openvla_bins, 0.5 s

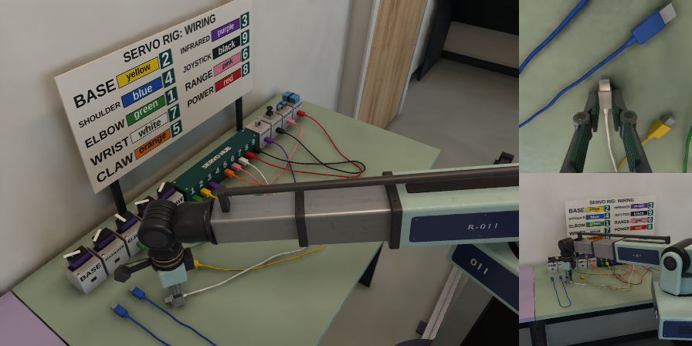R -181 267 900, 0 76 65, -36 -61 70, 15. Base. Camera 1608, 1 -76 -65

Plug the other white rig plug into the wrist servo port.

128 112 115 128 135 134 0 128 128 128
